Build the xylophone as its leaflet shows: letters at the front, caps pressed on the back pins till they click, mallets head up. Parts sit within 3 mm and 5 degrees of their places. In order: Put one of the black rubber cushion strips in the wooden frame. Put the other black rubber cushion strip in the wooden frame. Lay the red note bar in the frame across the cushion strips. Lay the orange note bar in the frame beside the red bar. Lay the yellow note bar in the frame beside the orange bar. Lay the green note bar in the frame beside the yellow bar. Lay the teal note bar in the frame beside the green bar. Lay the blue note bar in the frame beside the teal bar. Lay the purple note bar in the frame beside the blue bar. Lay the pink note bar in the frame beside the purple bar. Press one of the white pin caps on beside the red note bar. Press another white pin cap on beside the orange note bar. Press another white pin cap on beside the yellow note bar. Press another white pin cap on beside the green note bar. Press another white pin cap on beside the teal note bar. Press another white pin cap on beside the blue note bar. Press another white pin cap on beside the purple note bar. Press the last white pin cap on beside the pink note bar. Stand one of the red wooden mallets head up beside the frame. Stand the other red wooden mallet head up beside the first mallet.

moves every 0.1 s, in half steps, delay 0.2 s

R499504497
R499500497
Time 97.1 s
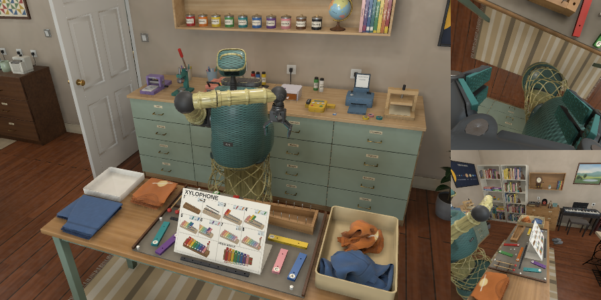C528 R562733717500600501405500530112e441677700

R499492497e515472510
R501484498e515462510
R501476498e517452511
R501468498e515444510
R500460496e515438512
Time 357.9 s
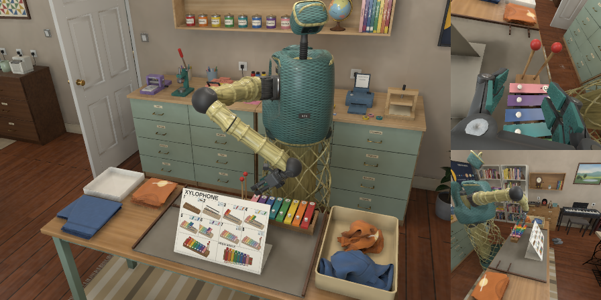C528 R531758632443569545560498580070e472651635

done
